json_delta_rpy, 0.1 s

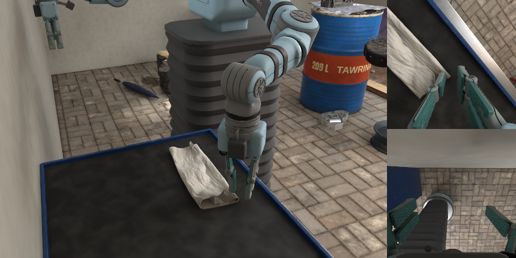R 553 -211 1126, 0 0 -100, 0 -100 0, 120. L 257 614 1001, -6 -5 -100, -75 66 1, 22. Camera 563 1139 1456, -32 -82 -47, -93 37 -2

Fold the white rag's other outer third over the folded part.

{"left": {"position": {"x": -2.5, "y": 3.1, "z": 17.3}, "rotation": {"roll": -0.4, "pitch": 1.0, "yaw": 0.0}, "grip": 0.52}}
